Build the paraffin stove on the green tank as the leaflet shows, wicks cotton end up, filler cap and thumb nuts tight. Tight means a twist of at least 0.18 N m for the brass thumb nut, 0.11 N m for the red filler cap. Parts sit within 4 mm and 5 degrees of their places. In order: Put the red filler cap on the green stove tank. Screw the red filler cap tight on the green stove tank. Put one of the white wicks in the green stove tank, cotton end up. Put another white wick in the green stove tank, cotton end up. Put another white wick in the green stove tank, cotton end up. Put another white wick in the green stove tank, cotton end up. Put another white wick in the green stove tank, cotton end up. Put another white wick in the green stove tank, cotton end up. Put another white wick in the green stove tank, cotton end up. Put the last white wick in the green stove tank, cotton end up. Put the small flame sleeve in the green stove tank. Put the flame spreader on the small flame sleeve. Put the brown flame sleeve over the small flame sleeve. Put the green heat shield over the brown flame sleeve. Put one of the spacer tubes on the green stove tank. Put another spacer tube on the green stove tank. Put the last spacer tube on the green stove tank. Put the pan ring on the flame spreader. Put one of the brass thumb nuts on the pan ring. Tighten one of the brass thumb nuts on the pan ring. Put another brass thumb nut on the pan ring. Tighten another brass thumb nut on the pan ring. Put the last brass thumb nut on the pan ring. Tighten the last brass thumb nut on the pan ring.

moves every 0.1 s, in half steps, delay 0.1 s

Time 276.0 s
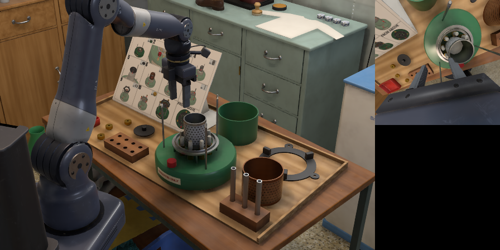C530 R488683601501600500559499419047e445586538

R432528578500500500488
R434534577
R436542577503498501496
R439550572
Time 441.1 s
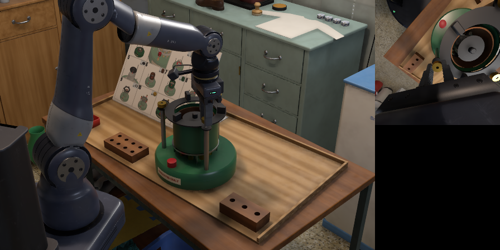C530 R510679559501600499470501596024e446582520

hold
hold
hold
R499498503500530500506
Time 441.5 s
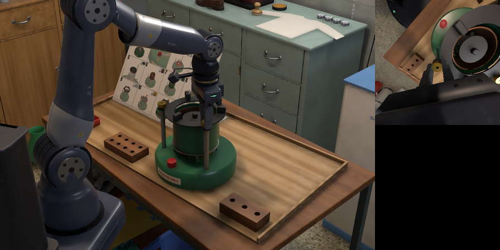C530 R510680559501600499470501596024e446582520

R499498503500562500500
R499498503502588499500
R499498503502606499500
R498498501502614499500
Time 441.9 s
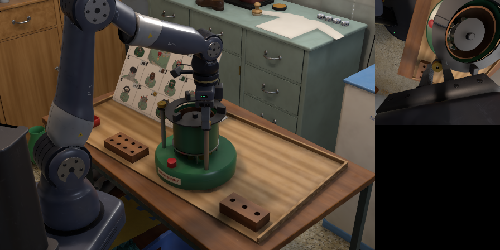C530 R510680559501600499531500595024e446582520

R498498501502616499500
R498500501502616499500
R498500501503616501500
R498498501503616501500
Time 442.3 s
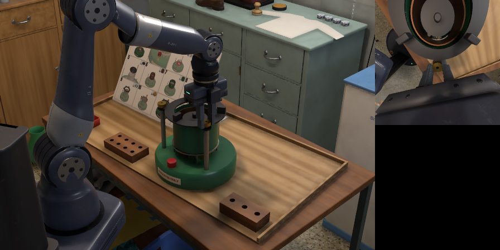C530 R510680559501600499588500547024e446582520

R498498501500616500500
R498498501500616500500
R498498501502616499500
R498500501502614499500
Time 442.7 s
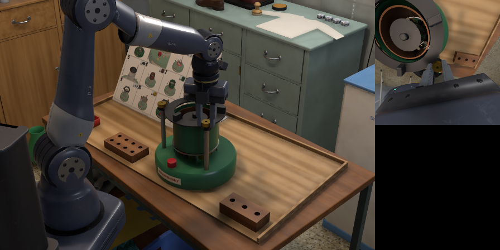C530 R510680559501600499587499452024e446582520

R498500501502616499500
R498498501503614501500
R498498501503614501500
R498498501502614499500
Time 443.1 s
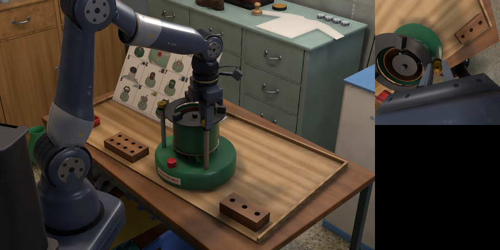C530 R510680559501600499529499404024e446582520

R498500501502614499500
R499500503502614499500
R499500503503614501500
R499500503503616501500
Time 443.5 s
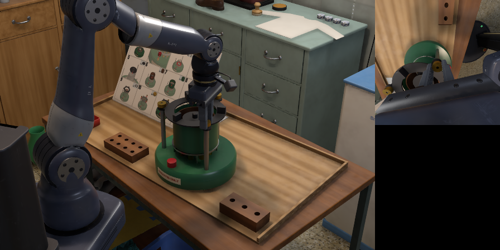C530 R510680559501600499445499416024e446582520

R499498503502614499500
R499500503502616499500
R499500503502616499500
R499500503502616499500
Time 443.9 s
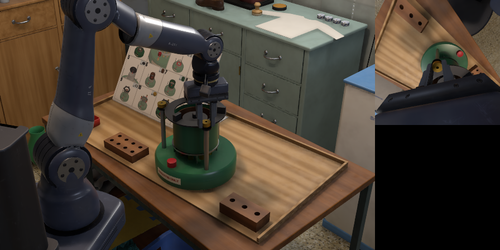C530 R510680559500600499401500488024e446582520

R499500503502612499500
R499500503502594499500
R499500503502568499514
R499500503500514500508
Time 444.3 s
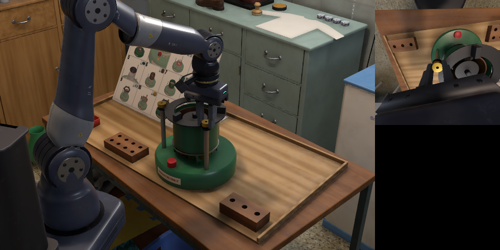C530 R510680559500600499420501561024e446582520

R500498500500456500500
R500498500500418500500
R499500498500396500500
R499500498500390500500
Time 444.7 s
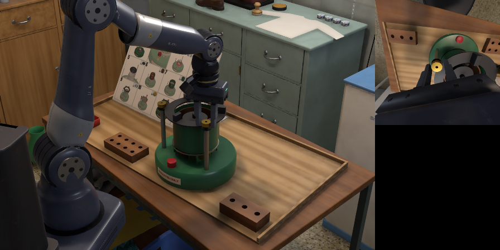C530 R509680559500600499401500516032e446582520

R499498498500386500500
R500498500500386500500
R500500500500388500500
R500500500500388500500
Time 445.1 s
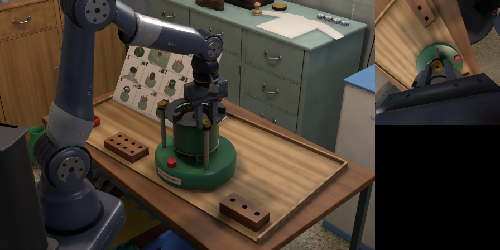C530 R510680559500600500423500436032e446582520

R499500498500386500500
R499500498500388500500
R500498500498388501500
R500498500497388499500
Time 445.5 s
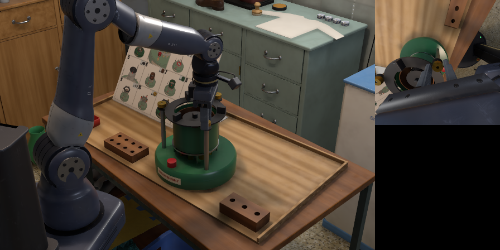C530 R510680559500600500488500401032e446582520

R500500500500386500500
R499500498500386500500
R500500500500388500500
R498500501500390500500
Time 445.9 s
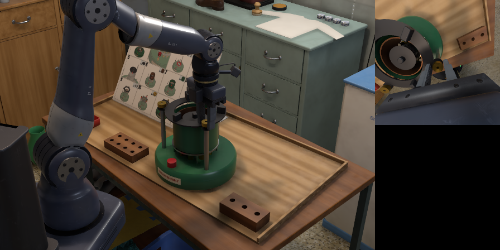C530 R510680559501600500568499426032e446582520

R500500500500388500500
R499498498500386500500
R499498498497388499500
R500500500499388498500
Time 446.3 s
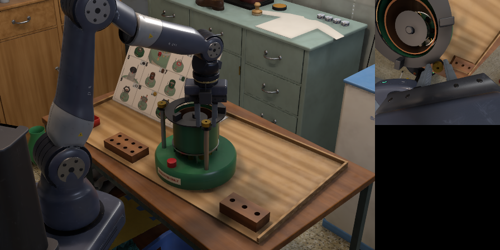C530 R510680559500600500600500503032e446582520

R500500500500388500500
R499500498498386501500
R499498498498386501500
R500498500500388500500
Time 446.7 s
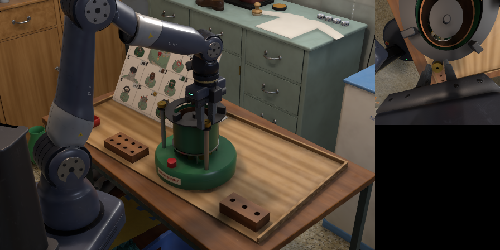C530 R510680559500600499563500578032e446582520

R500500500500390500500
R499500498500406500500
R499500498500428500500
R500500500500460500500
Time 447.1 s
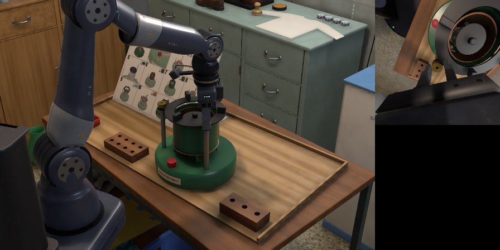C530 R510680559500600499492501600032e446582520

hold
hold
hold
R499498498500528500489
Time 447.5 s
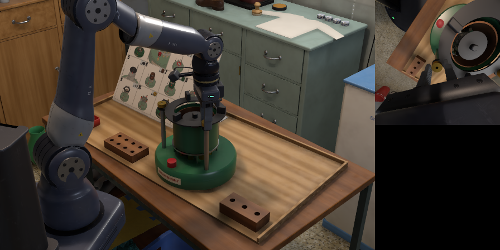C530 R510681559500600499481501598032e446582520

R499498498502560499500
R500500500502586499500
R498500501500604500500
R498500501500610500500
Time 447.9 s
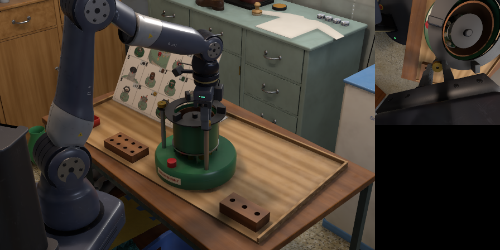C530 R510680559500600500541500591024e446582520

R498500501500612500495
R500500500500612500500
R500500500502614499500
R498500501502612499500
